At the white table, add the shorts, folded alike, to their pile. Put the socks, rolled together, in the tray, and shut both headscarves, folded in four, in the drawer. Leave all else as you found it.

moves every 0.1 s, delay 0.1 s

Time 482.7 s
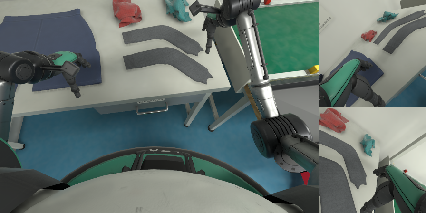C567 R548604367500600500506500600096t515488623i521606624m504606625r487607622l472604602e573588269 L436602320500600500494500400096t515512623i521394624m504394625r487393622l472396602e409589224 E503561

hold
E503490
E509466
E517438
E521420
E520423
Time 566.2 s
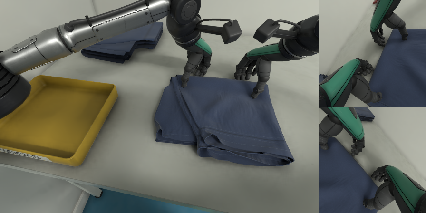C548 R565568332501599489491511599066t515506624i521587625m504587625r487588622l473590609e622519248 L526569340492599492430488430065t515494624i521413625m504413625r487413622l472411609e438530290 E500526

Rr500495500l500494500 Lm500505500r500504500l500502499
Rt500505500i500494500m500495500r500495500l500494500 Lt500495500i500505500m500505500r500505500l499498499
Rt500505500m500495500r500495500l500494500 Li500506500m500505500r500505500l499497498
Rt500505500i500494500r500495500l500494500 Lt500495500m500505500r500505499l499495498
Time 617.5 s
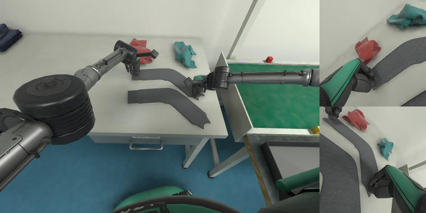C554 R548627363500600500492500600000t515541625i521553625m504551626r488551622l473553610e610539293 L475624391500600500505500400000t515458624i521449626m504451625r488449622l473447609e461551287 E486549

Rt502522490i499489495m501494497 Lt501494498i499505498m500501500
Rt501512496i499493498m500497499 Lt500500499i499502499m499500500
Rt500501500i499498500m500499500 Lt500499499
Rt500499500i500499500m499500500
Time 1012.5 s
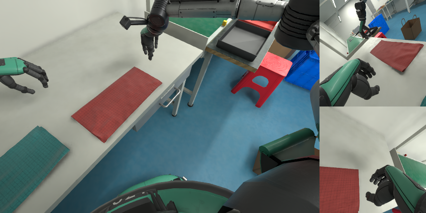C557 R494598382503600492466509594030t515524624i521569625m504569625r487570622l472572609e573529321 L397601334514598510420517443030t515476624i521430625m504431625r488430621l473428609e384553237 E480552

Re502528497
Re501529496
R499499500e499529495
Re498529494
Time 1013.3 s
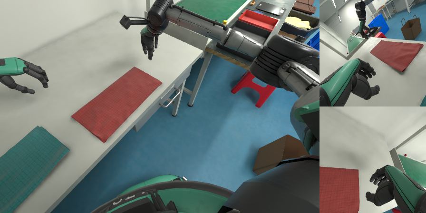C557 R494598382503600492466509594030t515524624i521569625m504569625r487570622l472572609e573553318 L397601334514598510420517443030t515476624i521430625m504431625r488430621l473428609e384553237 E480552

R510501494504497502500e512519488
R520502489507495503500
R526503485509493504500
R528503484509492504500
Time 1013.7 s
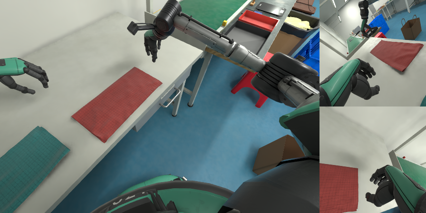C557 R499599380501600498462502592034t515522624i521571625m504571625r487572622l472574609e577561313 L397601334514598510420517443030t515476624i521430625m504431625r488430621l473428609e384553237 E480552

R528505483509492505500
R528507483509492505500
R528510483509491506500
R528511483509491506500
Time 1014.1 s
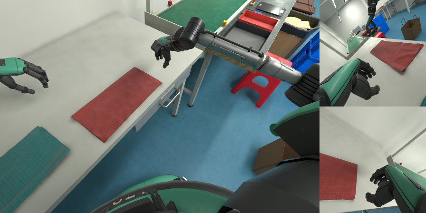C556 R510601374494599512452487587034t515522624i521571625m504571625r487572622l472574609e595560303 L397601334514598510420517443030t515476624i521430625m504431625r488430621l473428609e384553237 E480552

R528512484509491506500
R526513485508492506500
R524514487508492507500
R522515488508492507500
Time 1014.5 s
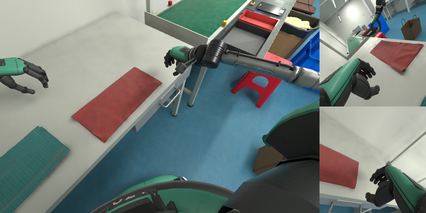C556 R520606368484596523443472578034t515522624i521571625m504571625r487572622l472574609e609553292 L397601334514598510420517443030t515476624i521430625m504431625r488430621l473428609e384553238 E480552

R519516489507492506500
R517517490506492506500
R515519491506492506500
R514522491506493506500
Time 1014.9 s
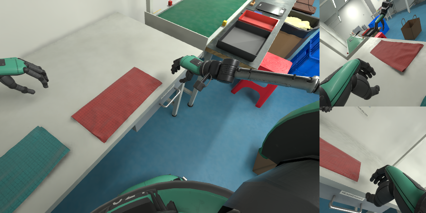C556 R527612364473591530438460567034t515522624i521571625m504571625r487572622l472574609e616547285 L397601334514598510420517443030t515476624i521430625m504431625r488430621l473428609e384553238 E480552

R512524492505493506500
R512526493504494505500
R511527494504494504500
R510528495504495504500
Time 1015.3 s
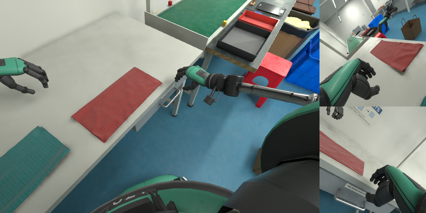C556 R531621361463587533435451558034t515522624i521571625m504571625r487572622l472574609e617554278 L397601334514598510420517443030t515476624i521430625m504431625r488430621l473428609e384553237 E480552

R508527496504495504500
R506526497503496504500
R503524497502496503500
R502521498502497503500
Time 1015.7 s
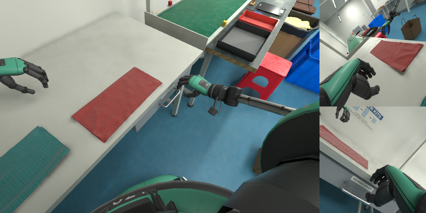C556 R534632360456583534435444551034t515522624i521571625m504571625r487572622l472574609e615563274 L397601334514598510420517443030t515476624i521430625m504431625r488430621l473428609e384553237 E480552

R501512499
R500505499
hold
hold
R500500500
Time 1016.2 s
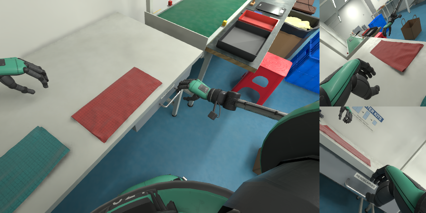C556 R534637359454582535435442549034t515522624i521571625m504571625r487572622l472574609e612568273 L397601334514598510420517443030t515476624i521430625m504431625r488430621l473428609e384553237 E480552

R498504501
R496508501
R493514502
R491518503
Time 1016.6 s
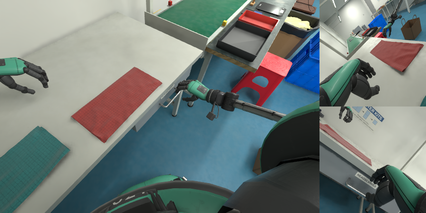C556 R533639360454582534435442549034t515522624i521571625m504571625r487572622l472574609e611569274 L397601334514598510420517443030t515476624i521430625m504431625r488430621l473428609e384553237 E480552

R489521502500501500500
R490520502
R490520504
R489519505
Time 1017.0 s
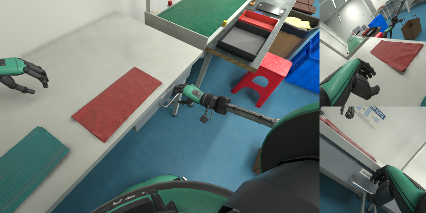C557 R529647361454582535435442550034t515522624i521571625m504571625r487572622l472574609e606576274 L397601334514598510420517443030t515476624i521430625m504431625r488430621l473428609e384553237 E480552

R488519506
R489518507
R491515507
R493511504
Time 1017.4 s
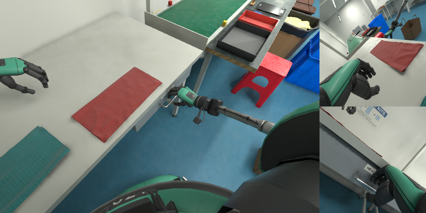C556 R525655364454582535435442550034t515522624i521571625m504571625r487572622l472574609e598582277 L397601334514598510420517443030t515476624i521430625m504431625r488430621l473428609e384553237 E480552

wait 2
R500500500
hold
Rm501501500
Rt500505500i500495500m500495500r500494499l500495500
hold
